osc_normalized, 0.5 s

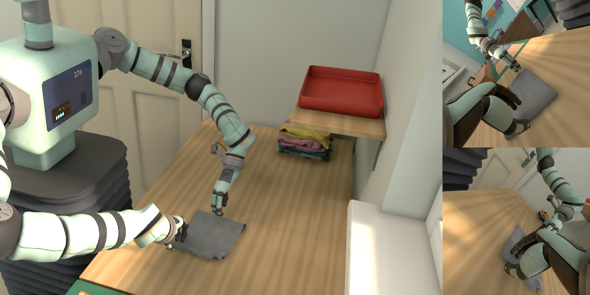R 430 -107 30, 4 12 -99, 10 99 12, 19, tips 13 25 104, 18 56 105, 3 58 105. L 501 47 42, 3 -5 -100, 9 99 -5, 29, tips 12 -19 105, 18 -61 105, 4 -60 105. Base. Camera 727 -720 723, -25 82 -52, 95 30 2

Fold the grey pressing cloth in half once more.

[0.015, 0.032, -0.115, 0.000, 0.000, 0.000, 0.46, 0.000, -0.018, 0.000, 0.000, 0.006, 0.001, 0.000, 0.000, 0.000, 0.000, 0.000, 0.000, 0.000, 0.000, 0.000, 0.27, 0.000, 0.000, 0.000, 0.000, 0.000, 0.000, 0.000, 0.000, 0.000, 0.000, 0.000, 0.000]
